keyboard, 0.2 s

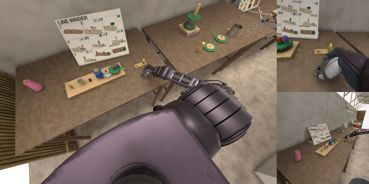R 38 598 422, -59 81 0, 0 0 100, 17, tips 13 18 104, 13 60 105, 5 37 61, -8 34 55, -18 33 49. Base. Head -30 66. Camera 632, 0 91 41, 100 0 0

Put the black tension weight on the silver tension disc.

> a2 f11 s1 index 0 1 0 middle 1 0 0 ring -1 0 0 little -1 0 0
